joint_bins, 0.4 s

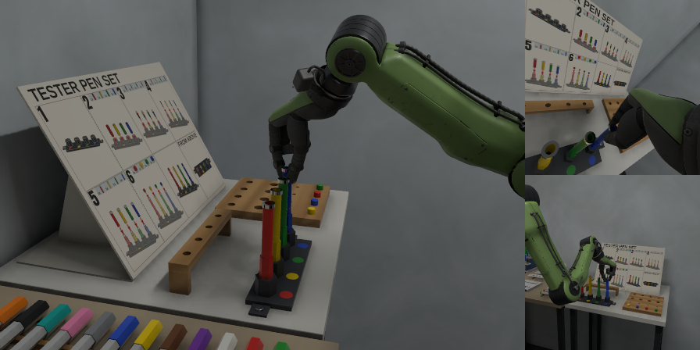R joints 3 24 122 -95 42, 464 -308 984, 3 -1 -100, 81 -59 3, 2, tips 15 35 124, 16 59 125, 6 44 64, -10 42 58. Torso joints 812. Camera 269 366 1208, 31 -90 -31, -94 -34 3

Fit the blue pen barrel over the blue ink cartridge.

126 130 130 126 133 0 128 128 128 128 128 128 128 128 128 128 128 128 128
